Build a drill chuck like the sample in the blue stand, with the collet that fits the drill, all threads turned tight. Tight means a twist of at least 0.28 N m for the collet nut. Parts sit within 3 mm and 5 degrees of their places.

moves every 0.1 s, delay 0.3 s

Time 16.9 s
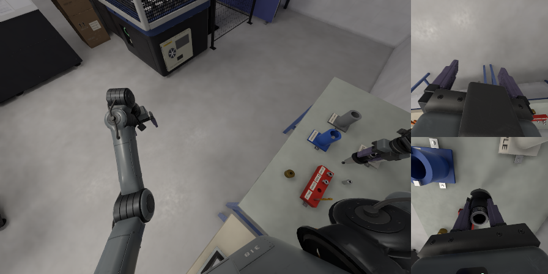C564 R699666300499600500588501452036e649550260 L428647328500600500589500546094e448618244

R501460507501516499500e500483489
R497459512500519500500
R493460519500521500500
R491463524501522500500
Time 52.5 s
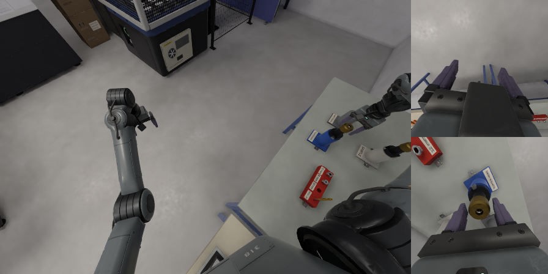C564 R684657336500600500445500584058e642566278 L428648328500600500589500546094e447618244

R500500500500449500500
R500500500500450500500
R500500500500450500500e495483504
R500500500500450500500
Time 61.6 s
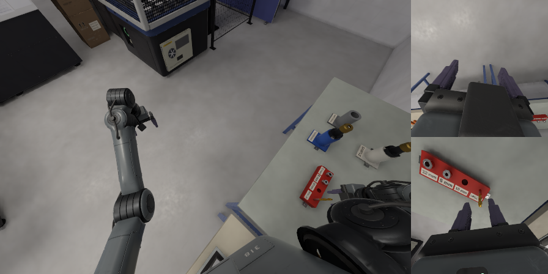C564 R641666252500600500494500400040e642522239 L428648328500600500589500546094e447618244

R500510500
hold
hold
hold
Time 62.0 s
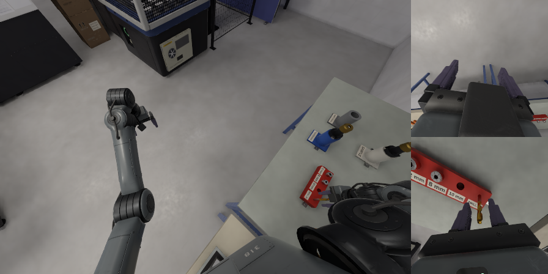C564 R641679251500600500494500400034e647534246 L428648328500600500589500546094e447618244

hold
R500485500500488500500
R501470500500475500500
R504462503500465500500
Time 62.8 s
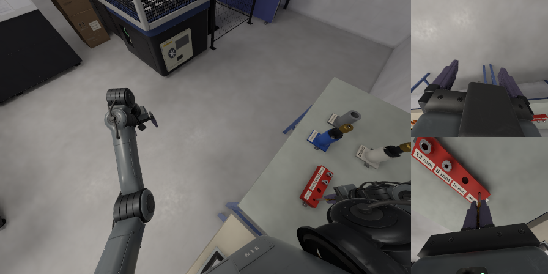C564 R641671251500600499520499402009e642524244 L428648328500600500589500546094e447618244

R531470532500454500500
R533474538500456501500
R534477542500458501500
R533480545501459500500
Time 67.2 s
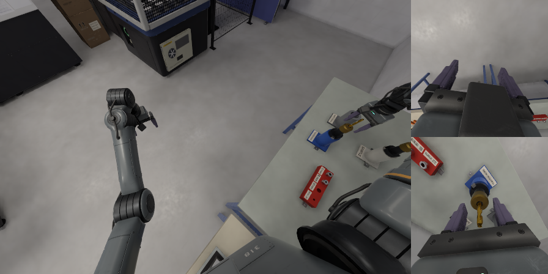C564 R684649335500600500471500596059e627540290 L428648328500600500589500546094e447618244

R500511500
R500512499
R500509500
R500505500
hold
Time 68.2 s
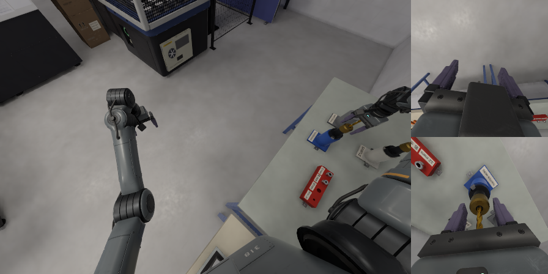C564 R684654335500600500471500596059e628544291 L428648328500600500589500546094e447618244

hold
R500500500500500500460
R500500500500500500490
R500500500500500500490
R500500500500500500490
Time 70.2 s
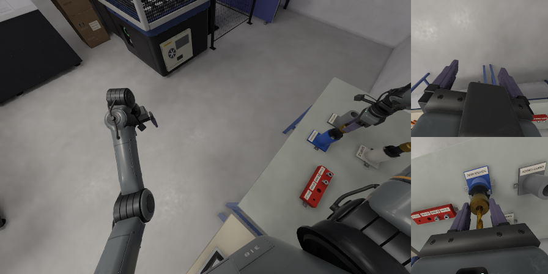C564 R684654335500600500578500562043e633543285 L428648328500600500589500546094e448618244

R500499500500549501500
R500499500500549501500
R500499501500550501500
R500499501500550500500
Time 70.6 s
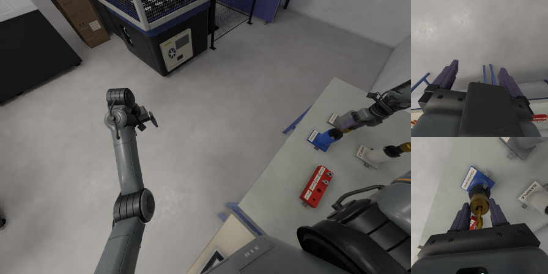C564 R684654335500600500600500491043e637546282 L428648328500600500589500546094e448618244

R500499501501549500500
R500499500501549500500
R500499501501549501500
R500499501501550501500
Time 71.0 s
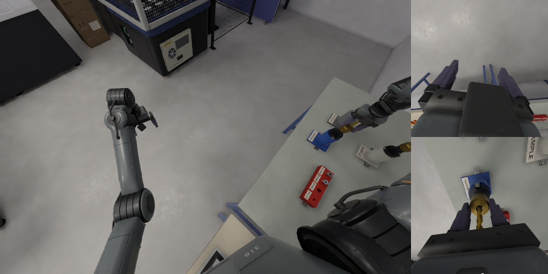C564 R684654335500600500565500424043e640551280 L428648328500600500589500546094e448618244

R500499501501550501500
R500499501501549501500
R501499501500549501500
R501499501500549500500
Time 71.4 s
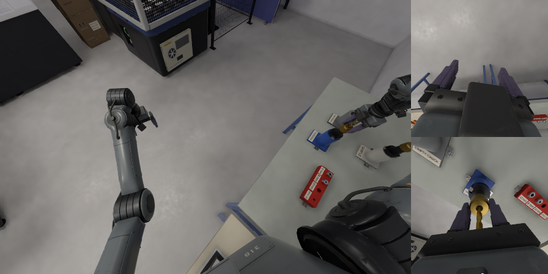C564 R684654335501600500494500400043e642556277 L428648328500600500589500546094e448618244

R500499501500545500500
R500499501501539500500
R500499501501532500500
R501499501500527500500
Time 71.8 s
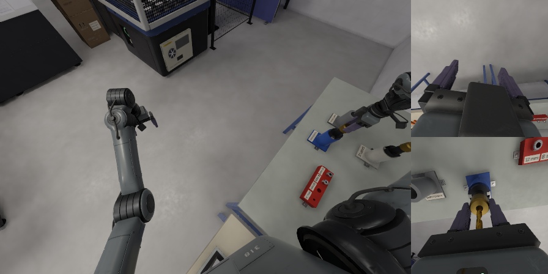C564 R684654335500600500427500431043e643562277 L428648328500600500589500546094e448618244

R501499501500522500500
R500499501500519500500
R500499501501518500500
R500499501501518500500
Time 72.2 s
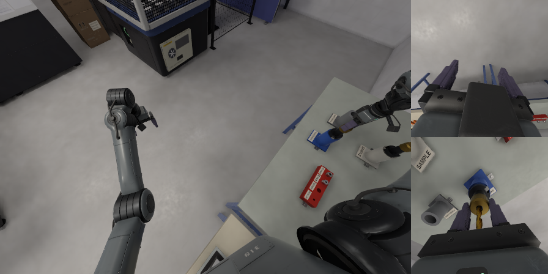C564 R684654335500600500405500468043e643565277 L428648328500600500589500546094e448618244

R500499501500518500500
R500499501500518500500
R500499501500514500500
R500500500500499500500
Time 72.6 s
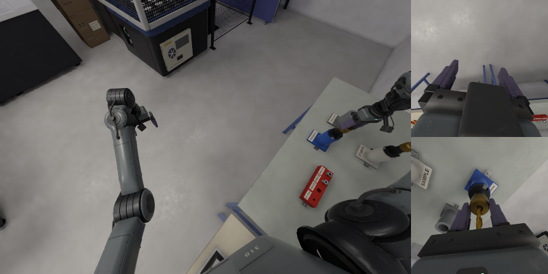C564 R684654335500600500400500499043e643564277 L428648328500600500589500546094e447618244

hold
hold
hold
hold
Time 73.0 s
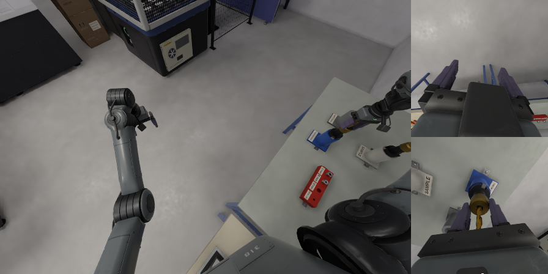C564 R684654335500600500400500509043e643565277 L428648328500600500589500546094e447618244

R500500500500514500500
R500500500500529500500
R500500500500533500500
R500500500500530500500
R500500500500524500500e500499500
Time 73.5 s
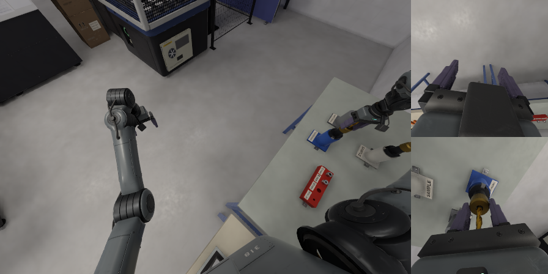C564 R684654335500600500403500523043e643565277 L428648328500600500589500546094e447618244

R500500500500519500518
R500500500500513501500
hold
R500500500500503500500
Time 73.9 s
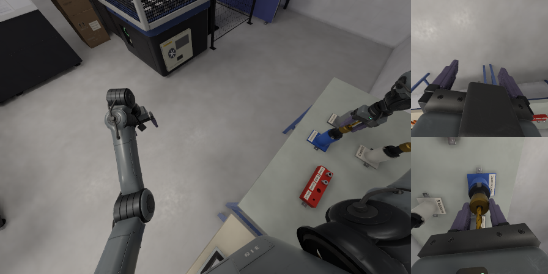C564 R684654335501600500419500559043e643565277 L428648328500600500589500546094e447619244

hold
hold
hold
hold
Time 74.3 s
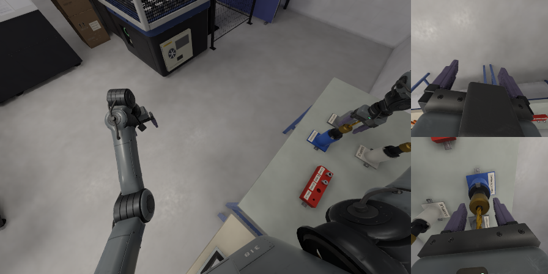C564 R684655335500600500424500565060e643566277 L428648328500600500589500546094e447619244

R500483500e501485497 Le500501500
R500465500e501471495
R501452500e498460495
R498449500e494455496
R491458493e497457486
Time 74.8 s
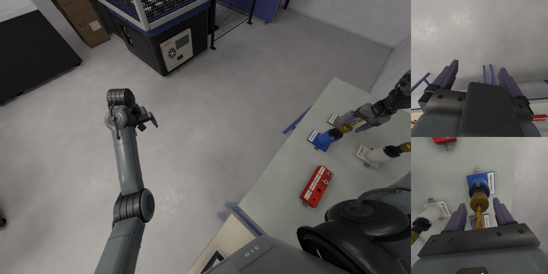C564 R684649335500600500424500565060e643563277 L428648328500600500589500546094e448619244

R485471484e502463474
R482482477e505470468
R481489476e506479467
R486495483
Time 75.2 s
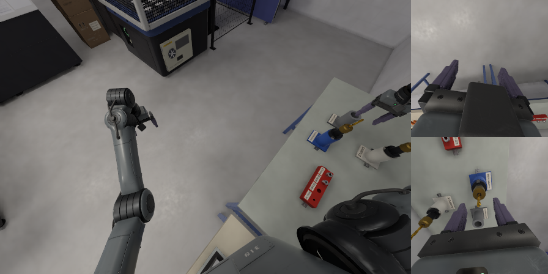C564 R683631334500600500425500566060e642544273 L429647330500600500589500545094e447618246

R494499493
R499500499
hold
hold
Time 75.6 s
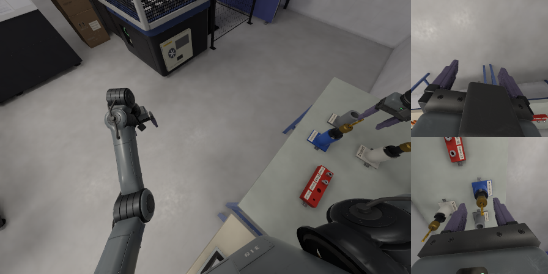C564 R675625325500600500424500565060e644535259 L428648328500600500589500546094e447618244

hold
hold
hold
hold
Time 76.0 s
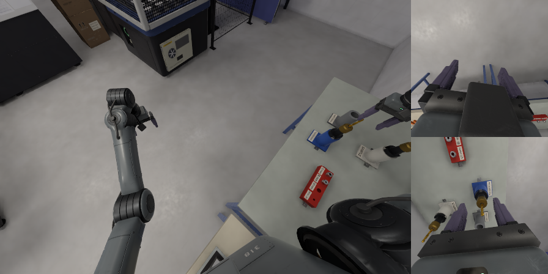C564 R675625325500600500424500565060e644535259 L428648328500600500589500546094e447618244

hold
hold
hold
hold
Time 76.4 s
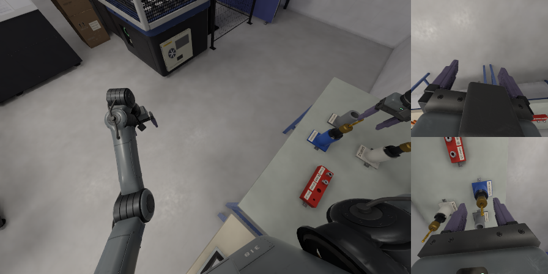C564 R675625325500600500424500565060e644535259 L428648328500600500589500546094e447618244

done
